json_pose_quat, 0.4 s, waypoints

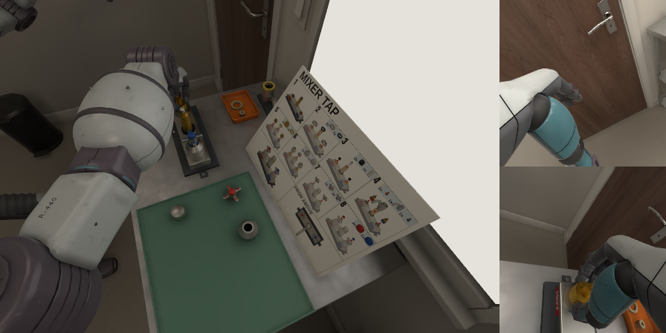R 728 -7 72, 0 0 -100, 49 87 0, 31, tips 20 32 153, 34 83 154, 9 83 154. L 706 475 205, 0 0 -100, -100 0 0, 119, tips 22 14 152, 30 -130 154, 6 -130 154. Base. Camera 691 -611 618, 23 47 -85, 91 -41 2
{"right": {"position": [0.728, -0.007, 0.072], "rotation": [0.002, -0.252, -0.968, 0.000], "gripper": 0.031, "thumb": [0.020, 0.032, 0.153], "index": [0.034, 0.083, 0.154], "middle": [0.009, 0.083, 0.154]}, "left": {"position": [0.706, 0.475, 0.205], "rotation": [0.001, 0.707, -0.707, 0.000], "gripper": 0.119, "thumb": [0.022, 0.014, 0.152], "index": [0.030, -0.130, 0.154], "middle": [0.006, -0.130, 0.154]}, "base": [0.000, 0.000, 0.000]}

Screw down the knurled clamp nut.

{"right": {"position": [0.727, -0.006, 0.073], "rotation": [-0.001, -0.515, -0.857, -0.001], "gripper": 0.016, "thumb": [0.024, 0.052, 0.148], "index": [0.033, 0.072, 0.152], "middle": [0.008, 0.073, 0.150]}}
